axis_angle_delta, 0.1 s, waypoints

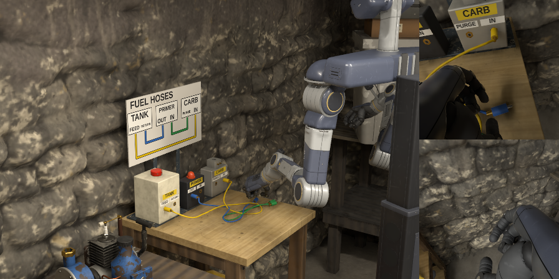R 465 -271 262, 16 59 -79, 97 -26 -1, 13, tips 18 27 106, 18 67 108, 6 44 74, -10 40 66, -21 39 59. L 500 155 32, 27 -32 -91, -77 -64 0, 13, tips 17 -27 106, 17 -67 107, 7 -43 74, -9 -40 66, -21 -39 59. Base. Camera -1306 1458 907, 82 -49 -28, -52 -86 0

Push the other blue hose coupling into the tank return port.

right position: 0.0 0.0 0.0; rotation: -0.24 0.22 -0.95 0.4; gripper: 1.3; index: 0.0 0.0 0.0; middle: 0.0 0.0 -0.1; ring: 0.0 0.0 0.0; little: 0.0 0.0 0.0
left position: 0.7 0.0 -0.2; rotation: 0.19 0.00 -0.98 0.5; gripper: 1.3; thumb: 0.0 0.1 0.0; index: 0.0 0.0 0.0; middle: 0.0 0.0 0.0; ring: 0.0 0.0 0.0; little: 0.0 0.0 0.1
base: 0.0 0.0 0.0
